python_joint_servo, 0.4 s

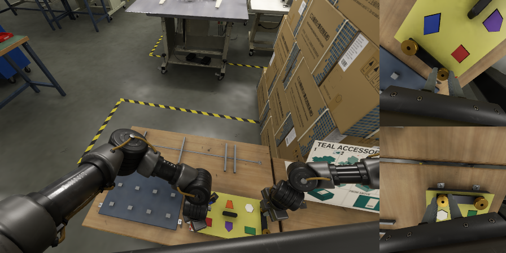R joints 45 56 -103 117 -49 -43 46, 258 -341 44, 0 0 -100, -100 -1 0, 25. L joints 59 -14 -122 91 -67 -30 -58, 255 -40 43, 0 0 -100, -97 -25 0, 25. Torso joints 935. Base. Head -6 52. Camera 126 -8 816, 62 -6 -78, -10 -100 0
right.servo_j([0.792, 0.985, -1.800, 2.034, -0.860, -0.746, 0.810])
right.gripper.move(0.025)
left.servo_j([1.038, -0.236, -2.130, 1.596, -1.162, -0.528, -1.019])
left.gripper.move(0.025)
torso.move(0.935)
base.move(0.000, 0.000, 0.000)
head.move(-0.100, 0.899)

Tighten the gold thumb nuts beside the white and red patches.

right.servo_j([0.792, 0.985, -1.800, 2.032, -0.859, -0.743, 0.808])
right.gripper.move(0.040)
left.servo_j([1.038, -0.238, -2.133, 1.595, -1.161, -0.526, -0.903])
left.gripper.move(0.040)
head.move(-0.099, 0.900)
